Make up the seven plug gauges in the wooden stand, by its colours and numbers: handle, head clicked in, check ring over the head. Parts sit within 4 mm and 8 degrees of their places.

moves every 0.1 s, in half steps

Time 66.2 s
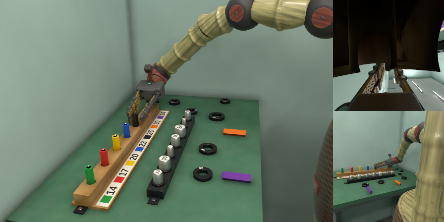C524 R473600474475522406597499474028e558524486

R515440522504498502507
R532444516514490508500
R552472498523480512500
R559492487527476515500
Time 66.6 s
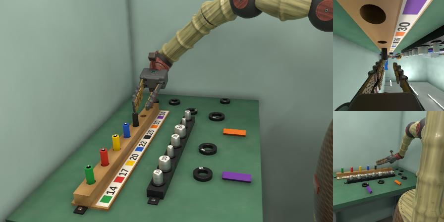C524 R479592477479529407598506480032e561514486

R559500487529476515500
R559504487529474515500
R560500489529474515500
R560502489529474515500
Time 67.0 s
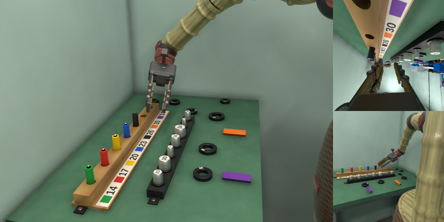C524 R491593475490545411598519499035e565500482

R560502489529474515500
R560502489529474515500
R560502489529474515500
R559500490529474515500
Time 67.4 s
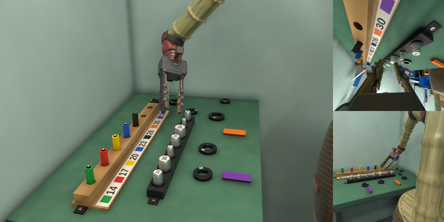C524 R503594473498562421594529521035e570487476

R559500490529476515500
R559500490529476515500
R559500490529476515500
R559500490529474515500
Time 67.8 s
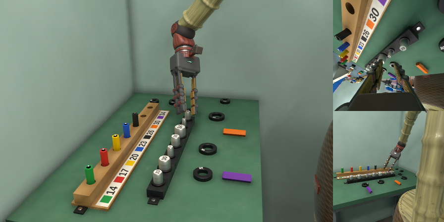C524 R515595471502577436584533542035e578473468

R560500492529474515500
R558500493529476515500
R557500491529476515500
R557500491529476515500
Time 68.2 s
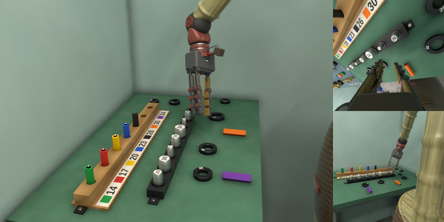C524 R527596470502588453571532562035e587462458

R559500490528476514500
R559498490527476515500
R559500490527476515500
R558500493529476515500
